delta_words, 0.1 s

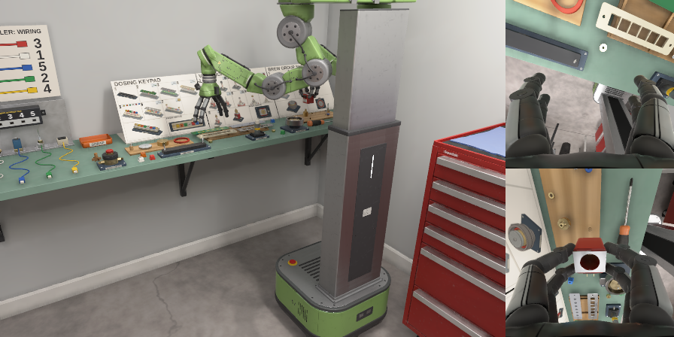R 292 414 2058, 0 100 0, 51 0 -86, 39, tips 18 -27 146, 18 28 146, -18 28 146, -18 -28 146. L -183 419 1631, 0 100 -1, 67 0 74, 126, tips 18 74 147, 18 -74 147, -18 -74 147, -18 74 147. Base. Camera 1407, 0 38 93, 100 1 0

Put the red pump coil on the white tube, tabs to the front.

R left 2 up 1 near 1 ccw 2 close 15t500514496i500480494m500480494r500520494 L right 0 B500500500
